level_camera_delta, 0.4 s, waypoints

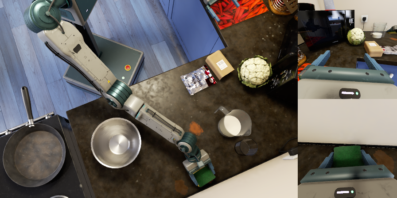R 254 1221 -62, 43 57 -70, -85 0 -53, 83. L 389 1125 725, 59 19 -79, -81 15 -57, 110. Camera 1243, 0 97 24, 100 0 0

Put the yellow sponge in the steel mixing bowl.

R506460520501490500499 L500500500
